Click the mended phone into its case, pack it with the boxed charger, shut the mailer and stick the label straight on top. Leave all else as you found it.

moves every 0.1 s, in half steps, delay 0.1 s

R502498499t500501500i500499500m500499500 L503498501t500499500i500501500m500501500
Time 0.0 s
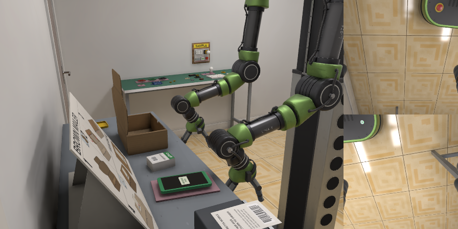C519 R522641549500600500403500474126t500425646i512574647m488574647e583553565 L551641442500600500597500526126t500575645i512426647m488426647e611553458

R505492496501502502500t500509500i500491500m500491500 L508496503498504501500t500491500i500509500m500509500
R512484487503508507500t500512500i500488500m500488500 L516492509499510503500t500488500i500512500m500512500
R522466470506516515500t500511500i500489500m500489500 L533484517496524506500t500489500i500511500m500511500
R536446449510528524500t500510499i500490499m500490499 L550472527493538509500t500489500i500511500m500511500
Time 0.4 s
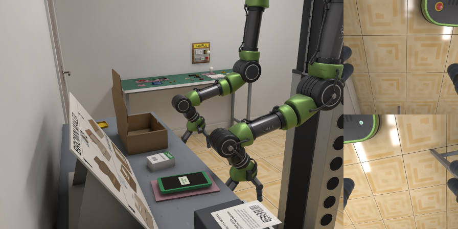C519 R523639547498600501403498477111t500435646i512563647m488563647e584553565 L552640443499600499597501523112t500565646i512436647m488436647e613553459

R543426429511538532500t500510500i500490500m500490500 L553456530488552513500t500489500i500511500m500511500
R544414416510548537500t500506501i500496501m500496501 L545440527486562514500t500489500i500511500m500511500
R537410405506554536500t500502500i500497500m500497500 L521428515484568515500t500489500i500511500m500511500
R530410397501558534500t500504500i500496500m500496500 L496420501484572515500t500489500i500511500m500511500
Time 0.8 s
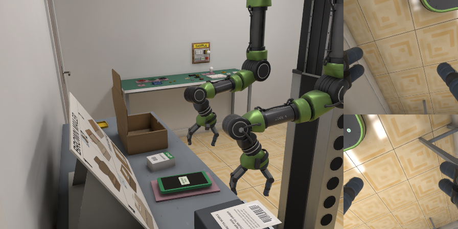C519 R529627536480597511402480498092t500445646i512555647m488555647e596554570 L560632448491599494599508491086t500552646i512449647m488449647e628553462

R518410389497562529500t500514500i500489500m500489500 L471414488485572517500t500489500i500511500m500511500
R508408380491568527500t500502500i500499500m500499500 L454408476485572517500t500489500i500511500m500511500
R494406371487572522500t500497499 L440406464485572517500t500489500i500512500m500512500
R481408367481574518500 L429404453483570516500t500488500i500512500m500512500
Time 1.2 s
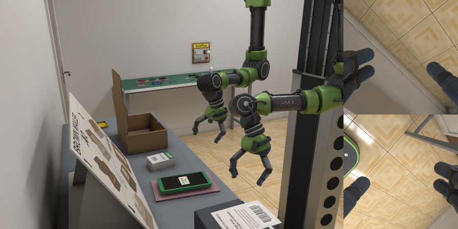C519 R531609514468592521416462539082t500450646i512550647m488550647e594554571 L553615444476597493582516445056t500537646i512464647m488464647e638552461

R467414363478574511500 L423406442483570517500t500488500i500512500m500512500
R454420363474572504500t500499500 L420406435483572517500t500487500i500513500m500513500
R441426364473570498500 L419410427483572517500t500495499i500504499m500504499
R432430368471566492500 L420412418483572517500t500487496i500510497m500510497
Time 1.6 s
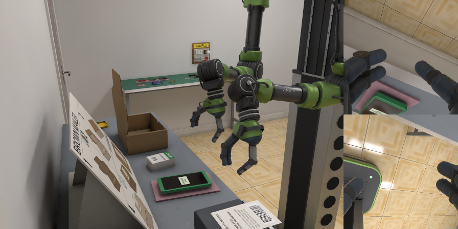C519 R524595490473594522443466575087t500447645i512551647m488551647e582553557 L539599434465593497549516415029t500524646i512477647m488477647e635552463

R423436372469560487500 L426416411483572517500t500496499i500503499m500503499
R415442374467556481500 L434416406483572517500t500490497i500508498m500508498
R415448383468550480500 L446418403483570517500t500503501i500497501m500497501
R418456397472544479500 L461422402483566517500t500497500i500502500m500502500
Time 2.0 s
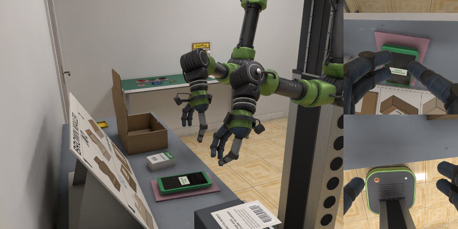C519 R512586470487598513468483593087t500447645i512551647m488551647e571549545 L528587420457590505513512402016t500516643i512483645m488483645e629553464

R434468421477532481500 L477426406485562517500t500505502i500497501m500497501
R451478447484522487500 L493430412485558517500i500499501m500499501
R473488470491512493500 L504442429488548513500t500504501
L510456449489534511500
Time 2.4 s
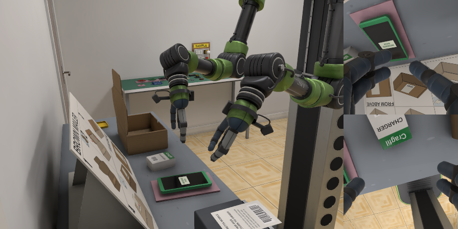C519 R501581456499600503486497599087t500447645i512551647m488551647e559542534 L523574404453587515475504403022t500520645i512480646m488480646e621554462

R497496499497502499500 L508472471494520507500
L506486489
hold
hold
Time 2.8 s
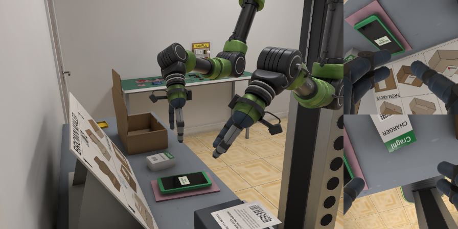C519 R500581455500600501487499599087t500447645i512551647m488551647e557541533 L524570399452586518464499407023t500521645i512480646m488480646e618554459

hold
hold
R503498503
R504498505 L502496506
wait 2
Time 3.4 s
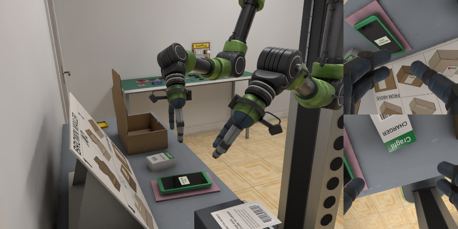C519 R500581455500600501487499599087t500447645i512551647m488551647e557541533 L524570399452586518464499407023t500521645i512480646m488480646e618554459

hold
hold
B502505502
B507516508
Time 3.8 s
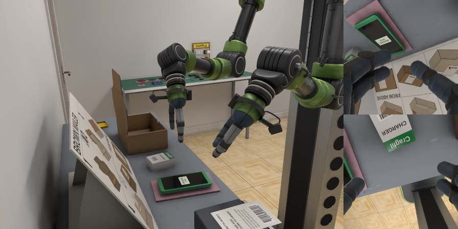C519 R500581455500600501487499599087t500447645i512551647m488551647e557541533 L524570399452586518464499407023t500521645i512480646m488480646e618554459

B512530515
B516541521
B518545523
B517541521
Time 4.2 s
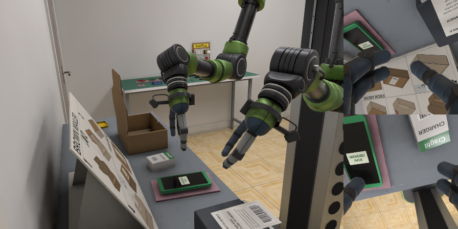C519 R502581431500600501481499598087t500447645i512551647m488551647e555541512 L529570377451586515469499405023t500521645i512480646m488480646e619554442

B513530515
B506515507
hold
hold
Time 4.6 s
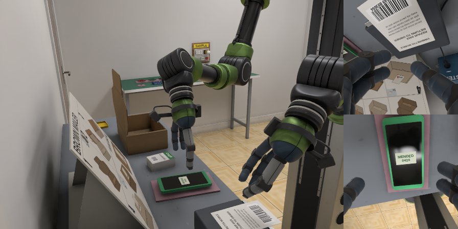C519 R504581417500600502479498598087t500447645i512551647m488551647e554541502 L532571363450585515472500404023t500521645i512480646m488480646e621554433

hold
hold
hold
L502504488
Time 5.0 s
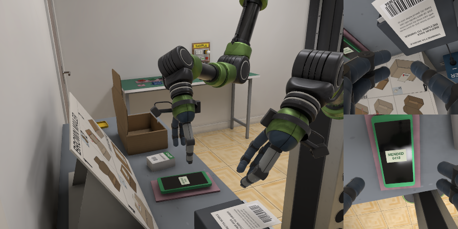C519 R504580421500600501479499598087t500447645i512551647m488551647e554541502 L532569367450586514472499404023t500521645i512480646m488480646e620554433

hold
hold
hold
hold
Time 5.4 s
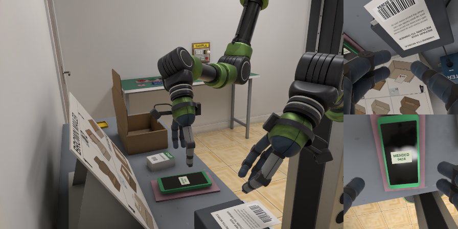C519 R504581419500600501479499598087t500447645i512551647m488551647e554541502 L533570365450586514472499404023t500521645i512480646m488480646e620554433

hold
hold
R500510500
R501520502
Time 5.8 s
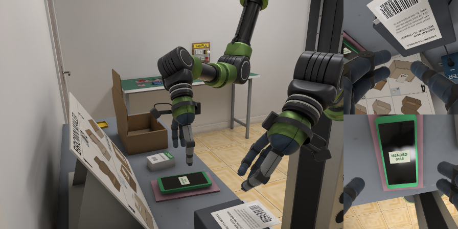C519 R504581419500600501479499598087t500447645i512551647m488551647e554541502 L532570365450586514472499404023t500521645i512480646m488480646e620554433

R498540505
R497552503
R495552504
R498540501 L501498504
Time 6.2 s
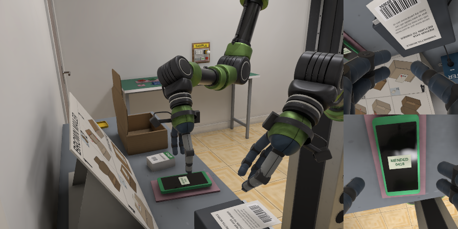C519 R503588419500600501479499598087t500447645i512551647m488551647e554541502 L533570365450586514472499404023t500521645i512480646m488480646e620554433

R498522501
R501510502
hold
hold
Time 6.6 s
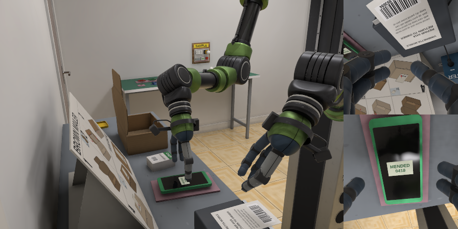C519 R503592419500600501479499598087t500447645i512551647m488551647e554541502 L533570365450586514472499404023t500521645i512480646m488480646e621554433

hold
R501510502
R501524502
R501540504498500501500
R501546504t500504500i500497499m500497499
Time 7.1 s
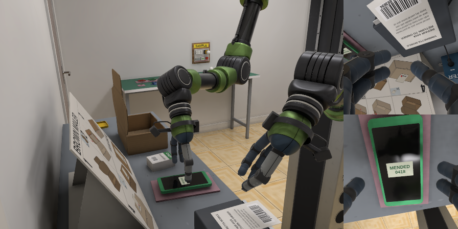C519 R503595419500600501479499598087t500447645i512551647m488551647e554541502 L533570366450586514472499404023t500521645i512480646m488480646e621554433

R501544504t500512500i500489499m500489499
R501536504t500512500i500489500m500489500
R501522504t500512500i500488500m500488500
Rt500503500i500497500m500497500
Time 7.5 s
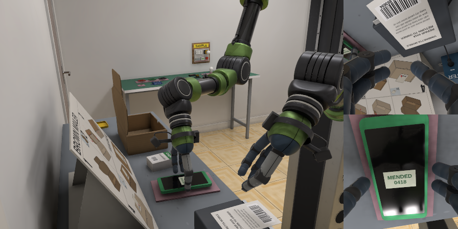C519 R503601419500600501479499598070t500456646i512543646m488543646e554541503 L533570365450586514472499404023t500521645i512480646m488480646e621554433

Rt500505500i500497500m500496500
Rt500508499i500494499m500494499
Rt500509499i500493499m500493499
Rt500510499i500492499m500492499
Rt500510499
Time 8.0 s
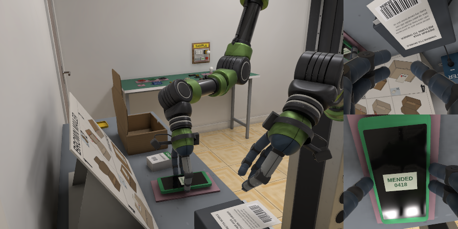C519 R502602419500600500479500598065t500458645i512541646m488541646e554541503 L533570365450586514472499404023t500521645i512480646m488480646e620554433

Rt500511499i500491500m500491500
Rt500512499m500490500
Rt500513498i500490499
Rt500514498i500489499m500489499
hold
Rt500515499i500487499m500487499
Rt500516498
Rt500517497i500486498m500486498
Rt500518497m500485498
Rt500519497i500485498
R501502504 Lt500505500i500495500m500495500
R501490504t500521497i500483498m500483498 L500498511501494497500t500513500i500487500m500487500
R502476506501498502500 L502500521501484493500t500521500i500479500m500479500
R500452511500494506500t500522496i500482497m500482497 L502500542501466487500t500520500i500479500m500479500
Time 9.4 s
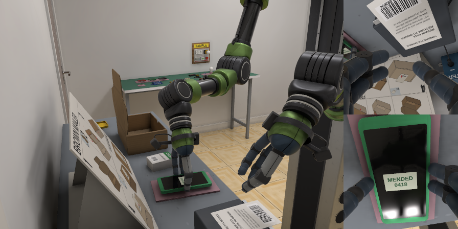C519 R503602419500600500479500598064t500459645i512540646m488540647e554541503 L533570366450586514472500404033t500526645i512476647m488476647e620554433

R500436522498488516500t500521496i500482497m500481497 L505500561501452480500t500514500i500486500m500486500
R496440538496478534500t500518497i500485498m500484498 L504498576501438476500
R496456553496466549500t500514498i500488499m500488499 L505496582502430473500
R493472563498460559500t500511498i500492499m500491499 L504498580502430473500
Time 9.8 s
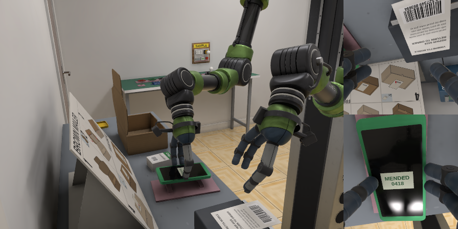C519 R502593422491600499473498596055t500463645i512536646m488536646e557544506 L533570374457590503497502400072t500545645i512456647m488456647e623554435

R492476566499456563500t500509499i500494499m500494499 L504498574503434475500
R491476564502456564500t500507499 L502500558503448480500
R492476561504454563500t500506499i500495499m500495499 L501500540503464486500
R493474559506454564500t500505500i500496500 L503500523503482490500
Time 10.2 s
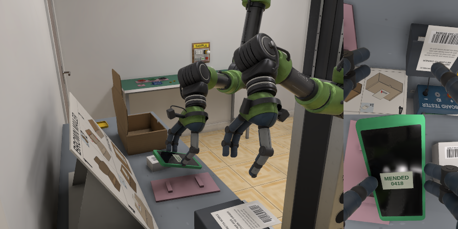C519 R499589433457590491452486587056t500463645i512536646m488536647e569550519 L534570386472595490536501407074t500546645i512455647m488455647e617554433

R493472557510454563500t500505500m500496500
R494470556513454564500 L502498506501498497500
R494470554516456562500
R494472554518456562500t500505499
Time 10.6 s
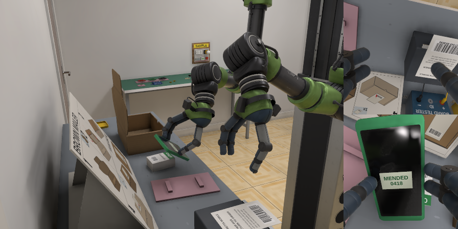C519 R497584442431569479440461570056t500462646i512536647m488536647e579553532 L534570389477597489544500410074t500546645i512455647m488455647e615553433

R491470553522456560500i500497499m500497499
R491470553525456561500t500504499
R491468553528456560500
R491470553530456559500t500505500i500497500
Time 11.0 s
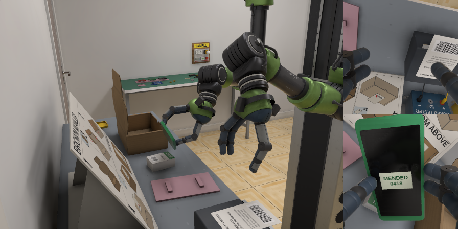C519 R495578452417541463445429544056t500462645i512535646m488535646e590553545 L534570389477597489544500410074t500546645i512455647m488455647e614553432

R490470556533456556500t500507500i500496500m500496500
R490470556537456554500t500508499
R488470556539456553500
R486472557542458552500t500507499 L502500499
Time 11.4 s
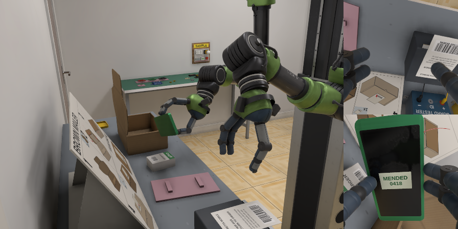C519 R493573460417524449462409519056t500462646i512535647m488535647e596552549 L534570389477597489544500410074t500546645i512455647m488455647e614553432

R485474560543458549500t500506499i500497499m500497499
R486476562545458549500t500505499
R485476564548458545500
R484478567550458545500i500497500m500497500
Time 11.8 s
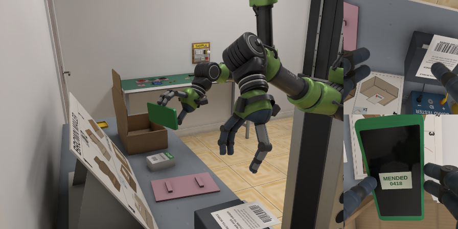C519 R490568470427516433490401488056t500462645i512535646m488535646e603551550 L534570389477597489544500410074t500546645i512455647m488455647e614553432

R483480569553460541500t500507499m500496500
R480484573555460540500t500508499i500496500
R478484575558460537500
R476486581559462535500
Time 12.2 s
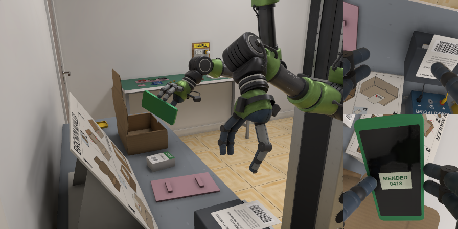C519 R487565481441521422521411460056t500462645i512535646m488535647e605551546 L534570389477597489544500410074t500546645i512455647m488455647e614553432

R476490585560462532500
R475496588561462529500t500507500i500497500
R473498593564462526500m500497500
R472504597565464523500t500506500
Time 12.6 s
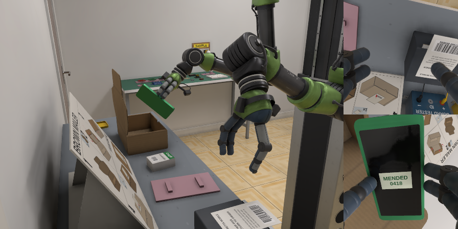C519 R483564495454539420548436441056t500462645i512535647m488535647e600552541 L534570389477597489544500410074t500546645i512455647m488455647e614553432

R470508603567464523500 L503498501
R468514608568464518500t500505499
R467516610569464516500t500504499i500497499m500497499
R466522608565468513500t500499500i500501500m500502500
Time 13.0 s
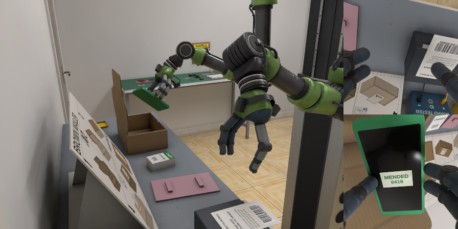C519 R478566513464563432569469435052t500464645i512534647m488534647e592553538 L534570389477597489544500410074t500546645i512455647m488455647e614553432

R469524601559472509500i500503500
R478518574543480506500
R490508539525490503500m500501500
R499502513
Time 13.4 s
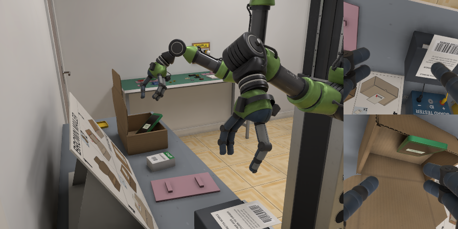C519 R472570531470582451581495442054t500464645i512535646m488535647e584554539 L534570389477597489544500410074t500546645i512455647m488455647e614553432

hold
hold
B500499500
B499493500
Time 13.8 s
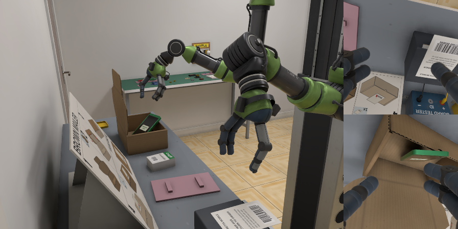C519 R472571532470584455582498443054t500464645i512535646m488536647e583554539 L534570389477597489544500410074t500546645i512455647m488455647e614553433

B498483500
B496472500
B494463500
B493454500
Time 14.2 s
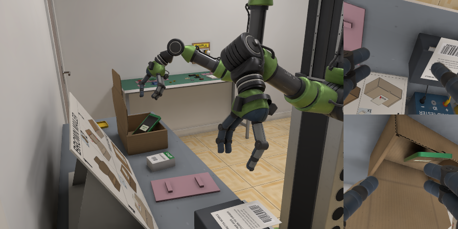C519 R471570537470584455582499443054t500464645i512535646m488536647e582554545 L533571394477597489544501410074t500546645i512455647m488455647e613553439

B492447500
B492442500
B491439500
B491437500
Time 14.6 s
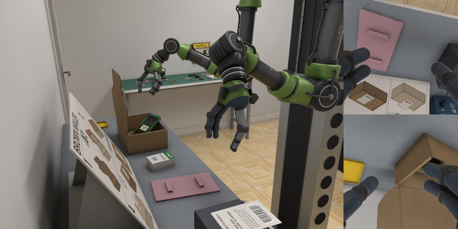C519 R465570564470584455582498443054t500464645i512535646m488536647e576554573 L528570420477597489544500410074t500546645i512455647m488455647e607553467

B491438500
B491441500
B492445500
B493451500
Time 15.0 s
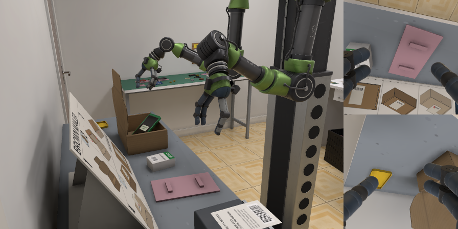C519 R461571587470584454582498443054t500464645i512535646m488536647e572554593 L523570443477597489544500410074t500546645i512455647m488455647e603553487

B494459500
B495468500
B497478500
R504496494 B499488500
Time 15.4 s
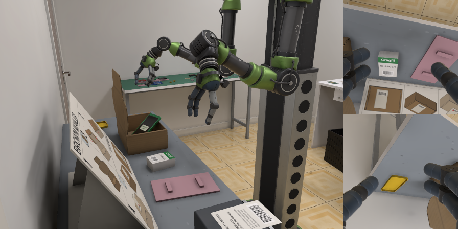C519 R457571605470584454582498443054t500464645i512535646m488536647e569554611 L519570462477597488544500410074t500546645i512455647m488455647e600553505

B503497500
B513501500
B526501500
B538500500
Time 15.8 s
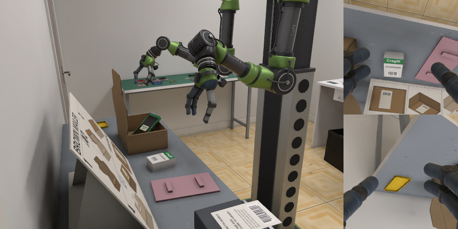C519 R455570607470584454582498443054t500464645i512535646m488536647e566554613 L518570463477597488544500410074t500546645i512455647m488455647e597553507

B546500500
B550500500
B548499500
B542499500
